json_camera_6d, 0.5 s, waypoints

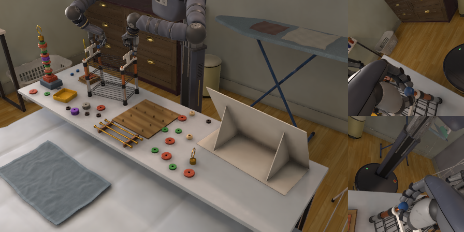R -419 -388 1854, 0 82 57, 93 -21 30, 12, tips 16 35 123, 23 63 125, 6 62 124, -10 43 56, -22 42 51. L -210 -339 1782, 0 85 53, 37 49 -79, 13, tips 15 -32 125, 24 -59 126, 6 -61 124, -10 -41 61, -21 -41 55. Base. Camera 982, 0 -82 -57
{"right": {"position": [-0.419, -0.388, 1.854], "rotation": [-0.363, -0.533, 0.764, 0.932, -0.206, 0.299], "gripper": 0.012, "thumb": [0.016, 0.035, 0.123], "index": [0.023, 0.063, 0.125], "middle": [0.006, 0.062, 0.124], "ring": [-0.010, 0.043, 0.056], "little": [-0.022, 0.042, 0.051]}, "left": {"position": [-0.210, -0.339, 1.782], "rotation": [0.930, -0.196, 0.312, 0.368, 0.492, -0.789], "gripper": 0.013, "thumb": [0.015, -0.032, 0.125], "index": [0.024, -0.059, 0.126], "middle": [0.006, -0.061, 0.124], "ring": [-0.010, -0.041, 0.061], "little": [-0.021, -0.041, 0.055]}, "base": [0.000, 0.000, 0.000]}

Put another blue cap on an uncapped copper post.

{"right": {"position": [-0.421, -0.379, 1.859], "rotation": [-0.362, -0.570, 0.738, 0.931, -0.181, 0.317], "gripper": 0.000, "thumb": [0.016, 0.045, 0.120], "index": [0.023, 0.058, 0.124], "middle": [0.006, 0.057, 0.122], "ring": [-0.010, 0.042, 0.056], "little": [-0.021, 0.041, 0.052]}, "left": {"position": [-0.210, -0.329, 1.788], "rotation": [0.930, -0.189, 0.316, 0.368, 0.494, -0.787], "gripper": 0.000, "thumb": [0.015, -0.036, 0.123], "index": [0.023, -0.057, 0.125], "middle": [0.006, -0.058, 0.124], "ring": [-0.010, -0.041, 0.060], "little": [-0.021, -0.041, 0.055]}, "base": [0.000, 0.000, -0.001]}
